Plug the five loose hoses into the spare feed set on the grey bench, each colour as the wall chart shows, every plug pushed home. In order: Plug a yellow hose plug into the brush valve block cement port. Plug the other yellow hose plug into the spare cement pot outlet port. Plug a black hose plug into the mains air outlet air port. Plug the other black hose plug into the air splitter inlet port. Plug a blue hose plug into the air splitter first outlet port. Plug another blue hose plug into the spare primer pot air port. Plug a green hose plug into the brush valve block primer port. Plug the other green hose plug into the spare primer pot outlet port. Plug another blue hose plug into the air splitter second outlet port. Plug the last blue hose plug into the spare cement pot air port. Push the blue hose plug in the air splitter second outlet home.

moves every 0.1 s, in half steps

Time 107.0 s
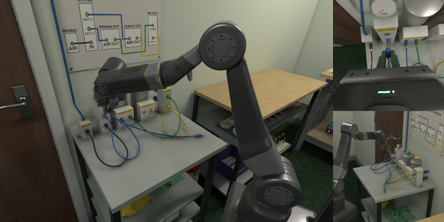C530 R441605427472588538580500560013e534522365

R503498499
hold
R499500502
R493498514
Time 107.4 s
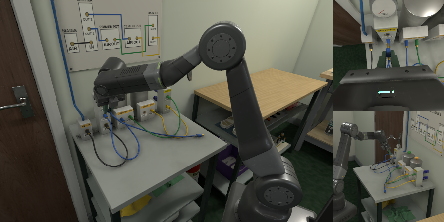C530 R440605428472588538580500560013e534522365

R484498526
R482498527
R486498521
R490496516
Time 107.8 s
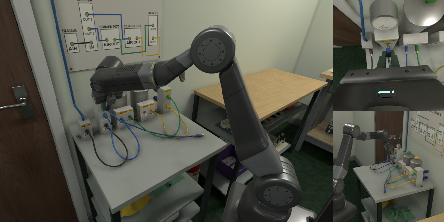C530 R437605433472588538580500560013e530525368

R489496517501502503500
R483496524505500504500
R478496532
R472496537506500506500
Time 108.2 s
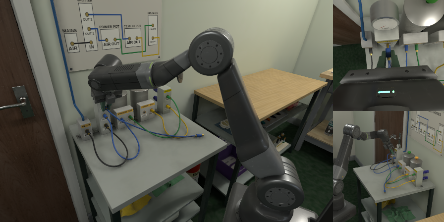C530 R437605433474590536580499560013e528527369

R468498542509500510500
R467498543
R495506507500500500500 B500500500
hold
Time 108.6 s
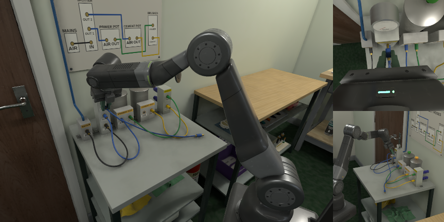C530 R437605433476591534580499560013e528527370

hold
hold
hold
R497500508
R498500506
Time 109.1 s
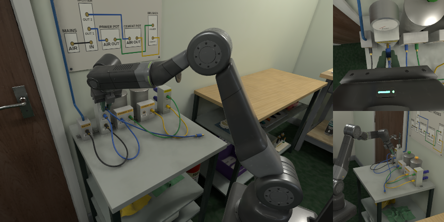C530 R437606433476591535580499560013e528527369

R499500504
R500500500
R502500501
R503498499500500500500
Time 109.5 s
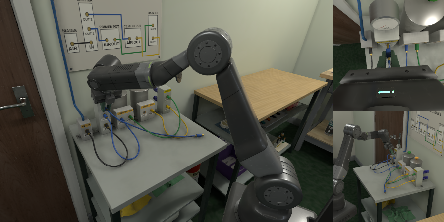C530 R437606433475590535580499560013e528527369

hold
R506496496504500506500
R510496491507500509500
R514494484
